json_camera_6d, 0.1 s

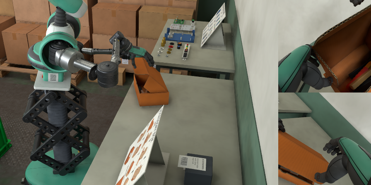R 17 -157 1806, 18 82 54, 97 -24 3, 68, tips 15 5 124, 21 88 126, 4 88 125, -12 88 122, -27 89 109. L 58 -159 2037, 62 78 9, -70 50 52, 49, tips 14 -15 124, 21 -81 125, 4 -77 125, -12 -72 122, -28 -75 109. Base. Camera 993, 2 -87 -49
{"right": {"position": [0.017, -0.157, 1.806], "rotation": [-0.152, -0.523, 0.839, 0.971, -0.237, 0.028], "gripper": 0.068, "thumb": [0.015, 0.005, 0.124], "index": [0.021, 0.088, 0.126], "middle": [0.004, 0.088, 0.125], "ring": [-0.012, 0.088, 0.122], "little": [-0.027, 0.089, 0.109]}, "left": {"position": [0.058, -0.159, 2.037], "rotation": [-0.362, 0.383, -0.850, -0.695, 0.496, 0.520], "gripper": 0.049, "thumb": [0.014, -0.015, 0.124], "index": [0.021, -0.081, 0.125], "middle": [0.004, -0.077, 0.125], "ring": [-0.012, -0.072, 0.122], "little": [-0.028, -0.075, 0.109]}, "base": [0.000, 0.000, 0.000]}

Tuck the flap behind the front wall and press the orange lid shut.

{"right": {"position": [0.006, -0.148, 1.848], "rotation": [-0.143, -0.500, 0.854, 0.977, -0.208, 0.042], "gripper": 0.068, "thumb": [0.015, 0.006, 0.124], "index": [0.021, 0.088, 0.126], "middle": [0.004, 0.088, 0.125], "ring": [-0.012, 0.088, 0.122], "little": [-0.027, 0.091, 0.109]}, "left": {"position": [0.058, -0.158, 2.036], "rotation": [-0.362, 0.381, -0.851, -0.696, 0.497, 0.518], "gripper": 0.048, "thumb": [0.015, -0.013, 0.124], "index": [0.021, -0.078, 0.126], "middle": [0.004, -0.076, 0.125], "ring": [-0.012, -0.072, 0.122], "little": [-0.028, -0.075, 0.109]}, "base": [0.000, 0.000, 0.000]}
